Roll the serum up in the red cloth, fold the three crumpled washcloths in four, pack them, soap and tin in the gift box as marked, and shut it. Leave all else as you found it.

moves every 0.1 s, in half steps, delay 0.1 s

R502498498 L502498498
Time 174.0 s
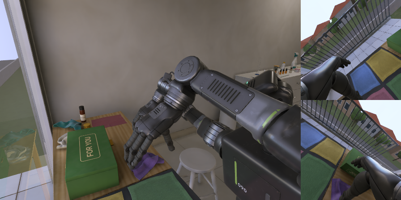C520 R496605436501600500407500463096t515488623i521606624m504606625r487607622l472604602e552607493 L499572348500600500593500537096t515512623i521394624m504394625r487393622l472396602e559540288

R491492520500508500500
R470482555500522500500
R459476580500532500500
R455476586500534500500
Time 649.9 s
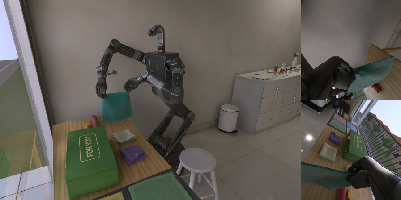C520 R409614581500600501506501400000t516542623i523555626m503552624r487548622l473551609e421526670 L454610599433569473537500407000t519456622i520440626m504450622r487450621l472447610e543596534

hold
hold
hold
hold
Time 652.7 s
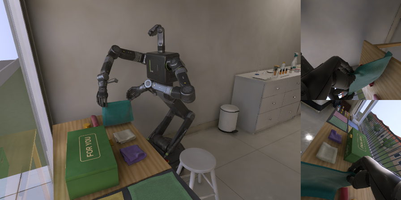C520 R413629568500600501507501400000t516542623i523555626m503552624r487548622l473551609e423539656 L458625586429564471537500407000t519456622i520440626m504450622r487450621l472447610e563594533

R509522476 L513524477498500502500
R511522476 L511524480
R511524476 L511526480
R511524476 L513524477500500502500
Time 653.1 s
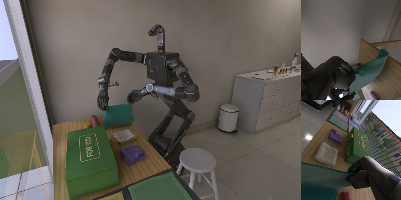C520 R415635563500600501507501400000t516542623i523555626m503552624r487548622l473551609e425544651 L460630581428563471537500407000t519456622i520440626m504450622r487450621l472447610e569592533

R511524476e507536482 L513524477
R511524476e505540486 L513526477498500502500
R509524478e504544488 L511524480
R509524478e507542486 L511524480
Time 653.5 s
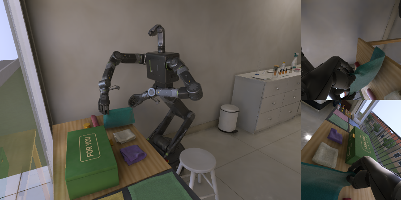C520 R417640558500600501507501400000t516542623i523555626m503552624r487548622l473551609e426552647 L462636576427561471537500407000t519456622i520440626m504450622r487450621l472447610e573590533

R509522478e507544486 L511524480
R511522476e509546486 L511524478
R509524478e511548486 L511522478
R509524478e515546485 L511522478
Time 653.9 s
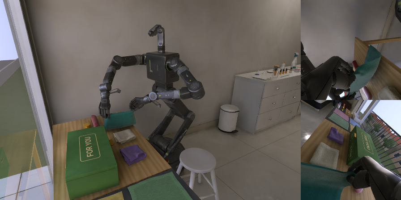C520 R419646553500600501507501400000t516542623i523555626m503552624r487548622l473551609e429561644 L464641571427561471537500407000t519456622i520440626m504450622r487450621l472447610e575588533

R509522480e516546487 L511522480
R509524478e521550483 L511524480
R507522480e521548485 L511522480
R506514488e516532491 L508514488
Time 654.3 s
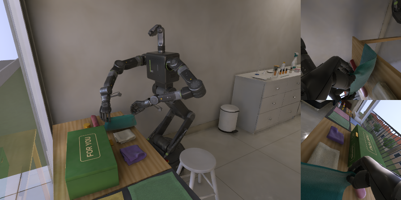C520 R421651548500600501507501400000t516542623i523555626m503552624r487548622l473551609e433570640 L466646566426561471537500407000t519456622i520440626m504450622r487450621l472447610e576585532

hold
hold
hold
hold
